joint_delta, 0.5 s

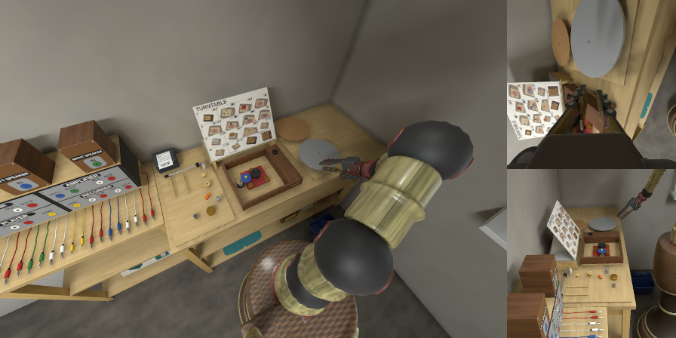R joints 68 4 54 88 71 52 -45, 420 -417 151, 74 15 -66, -65 -12 -75, 20. Torso joints 277. Base. Camera 42 156 900, 54 -24 -80, -41 -91 0

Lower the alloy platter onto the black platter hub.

R594686522333579676373500 B500500500
